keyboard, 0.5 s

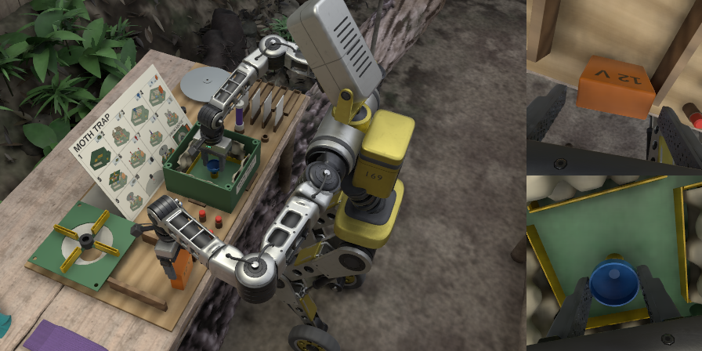R -120 1214 1076, 0 100 0, -92 0 39, 47. L -187 1175 703, 9 100 -2, 25 0 97, 96. Base. Camera 1289, 2 76 65, 100 -3 0

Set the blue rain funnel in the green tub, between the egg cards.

R> x5 L> f22
